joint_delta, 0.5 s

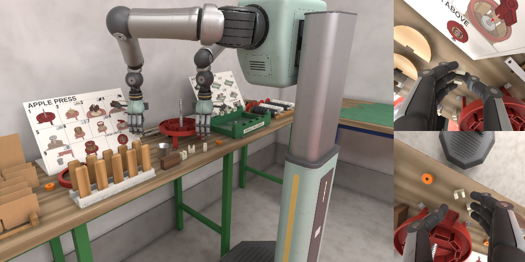R joints 90 -7 -111 105 -71 -6 79, 335 86 100, 0 -1 -100, -52 85 -1, 43, tips 0 -31 145, 23 30 147, 0 29 147, -23 30 147. L joints 97 38 -125 87 -61 7 -95, 568 286 95, 0 1 -100, 59 -81 -1, 11, tips 0 14 145, 23 -11 147, 0 -14 147, -23 -10 146. Torso joints 828. Base. Camera -430 884 499, 67 -66 -34, -70 -71 -1

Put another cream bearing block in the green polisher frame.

R489502489504509482496501t500500500i500500500m500500500r500500500 L500500500500500500500489t500495498i500501500m500507498r500500500 B500500500
